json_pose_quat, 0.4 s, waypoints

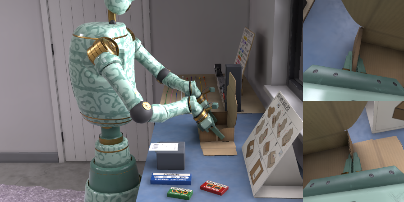R 557 -148 31, 67 5 -74, 7 -100 0, 2. L 533 80 32, 59 5 -81, 8 -100 -1, 10. Base. Camera 481 -1861 702, -13 95 -28, 99 13 -4
{"right": {"position": [0.557, -0.148, 0.031], "rotation": [0.012, -0.932, -0.035, -0.362], "gripper": 0.002}, "left": {"position": [0.533, 0.080, 0.032], "rotation": [0.016, -0.950, -0.036, -0.310], "gripper": 0.010}, "base": [0.000, 0.000, 0.000]}

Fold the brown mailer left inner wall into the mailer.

{"right": {"position": [0.556, -0.145, 0.029], "rotation": [0.015, -0.931, -0.039, -0.362], "gripper": 0.000}, "left": {"position": [0.535, 0.083, 0.014], "rotation": [0.028, -0.951, -0.049, -0.305], "gripper": 0.025}}
